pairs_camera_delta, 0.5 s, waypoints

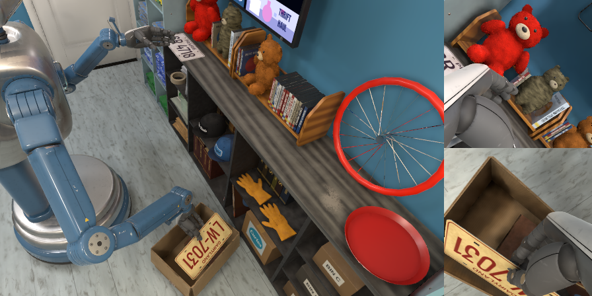R -119 435 1426, 58 78 23, -52 13 84, 0, tips 22 57 176, 30 73 178, 6 74 177, -18 71 172, -39 76 154. L -296 -539 1466, 89 40 -21, -44 64 -63, 136, tips 21 15 175, 30 -148 177, 6 -149 178, -18 -150 173, -40 -147 146. Camera 1676, 8 -67 -74

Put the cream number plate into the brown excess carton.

R: position x=-14 y=+103 z=+113 rotation rx=+0.3 ry=-0.1 rz=-0.3 grip=+1 thumb thumb_x=+1 thumb_y=+24 thumb_z=-9 index index_x=-2 index_y=-17 index_z=-7 middle middle_x=+0 middle_y=-1 middle_z=-1 ring ring_x=+1 ring_y=-3 ring_z=-1 little little_x=+0 little_y=+0 little_z=+0 | L: position x=+0 y=+0 z=+0 rotation rx=+0.0 ry=+0.1 rz=-0.1
